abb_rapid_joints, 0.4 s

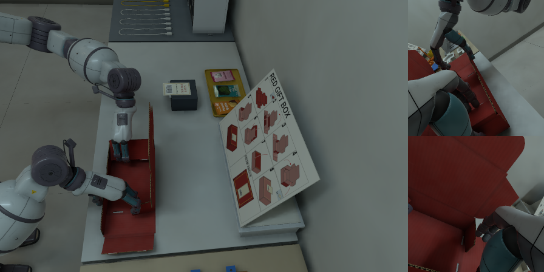R joints 37 25 -23 121 3 -93 42, 655 -180 83, 7 -1 -100, 97 -23 7, 92, tips 22 2 154, 29 116 155, 6 114 155. L joints 70 36 -58 95 84 -70 -47, 664 45 58, -1 0 -100, 2 100 0, 53, tips 21 -21 153, 30 -94 155, 6 -95 155. Torso joints 490. Base. Camera 799 -627 953, 14 62 -77, 99 -13 8
T_ROB_R: MoveAbsJ [36.8,24.6,-23.4,121.2,3.2,-92.7,41.8], vmax, fine, tool0;
T_ROB_R: g_MoveTo 92.1;
T_ROB_R: Set_thumb [21.8,2.3,154.2];
T_ROB_R: Set_index [29.3,115.9,154.9];
T_ROB_R: Set_middle [6.2,113.7,154.7];
T_ROB_L: MoveAbsJ [70.0,35.8,-58.4,94.7,84.3,-69.7,-46.8], vmax, fine, tool0;
T_ROB_L: g_MoveTo 52.7;
T_ROB_L: Set_thumb [21.1,-21.4,153.3];
T_ROB_L: Set_index [29.8,-94.4,154.6];
T_ROB_L: Set_middle [5.7,-94.6,154.5];
Set_torso [490.4];
Set_base [0.0,0.0,0.0];

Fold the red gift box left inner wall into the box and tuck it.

T_ROB_R: MoveAbsJ [37.2,24.4,-23.4,120.5,4.0,-93.6,41.5], vmax, fine, tool0;
T_ROB_R: g_MoveTo 94.8;
T_ROB_R: Set_thumb [21.6,-0.4,154.2];
T_ROB_R: Set_index [29.3,115.4,155.1];
T_ROB_R: Set_middle [6.2,116.0,154.7];
T_ROB_L: MoveAbsJ [69.9,35.4,-58.6,93.9,83.9,-69.4,-47.1], vmax, fine, tool0;
T_ROB_L: g_MoveTo 49.3;
T_ROB_L: Set_thumb [20.6,-22.4,153.3];
T_ROB_L: Set_index [29.9,-89.5,154.6];
T_ROB_L: Set_middle [5.4,-94.4,154.5];
